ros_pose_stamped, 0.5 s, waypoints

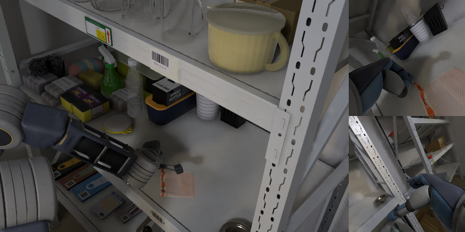R 334 -473 99, 92 34 -18, 36 -93 11, 81, tips 13 -10 103, 18 89 104, 3 90 105, -11 90 102. L 668 -118 31, 41 10 -91, -59 -73 -34, 0, tips 18 -37 68, 15 -40 105, 5 -36 63, -8 -34 56. Camera 131 -701 779, 57 57 -59, 71 -70 2
right_pose: {position: {x: 0.3336, y: -0.4732, z: 0.0994}, orientation: {x: -0.747, y: -0.177, z: -0.636, w: 0.077}}
right_gripper: {position: 0.0806}
right_thumb: {thumb_x: 0.0125, thumb_y: -0.0103, thumb_z: 0.1033}
right_index: {index_x: 0.0178, index_y: 0.0890, index_z: 0.1043}
right_middle: {middle_x: 0.0033, middle_y: 0.0896, middle_z: 0.1053}
right_ring: {ring_x: -0.0106, ring_y: 0.0899, ring_z: 0.1022}
left_pose: {position: {x: 0.6678, y: -0.1183, z: 0.0308}, orientation: {x: -0.913, y: 0.347, z: -0.177, w: 0.120}}
left_gripper: {position: 0.0000}
left_thumb: {thumb_x: 0.0179, thumb_y: -0.0371, thumb_z: 0.0676}
left_index: {index_x: 0.0146, index_y: -0.0401, index_z: 0.1046}
left_middle: {middle_x: 0.0048, middle_y: -0.0363, middle_z: 0.0630}
left_ring: {ring_x: -0.0085, ring_y: -0.0337, ring_z: 0.0557}

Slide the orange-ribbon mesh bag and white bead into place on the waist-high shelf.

right_pose: {position: {x: 0.3336, y: -0.4731, z: 0.0994}, orientation: {x: -0.747, y: -0.177, z: -0.636, w: 0.077}}
left_pose: {position: {x: 0.6654, y: -0.1177, z: 0.0202}, orientation: {x: -0.913, y: 0.347, z: -0.177, w: 0.120}}
left_thumb: {thumb_x: 0.0178, thumb_y: -0.0371, thumb_z: 0.0675}
left_index: {index_x: 0.0146, index_y: -0.0399, index_z: 0.1047}
left_middle: {middle_x: 0.0047, middle_y: -0.0362, middle_z: 0.0631}
left_ring: {ring_x: -0.0085, ring_y: -0.0337, ring_z: 0.0556}
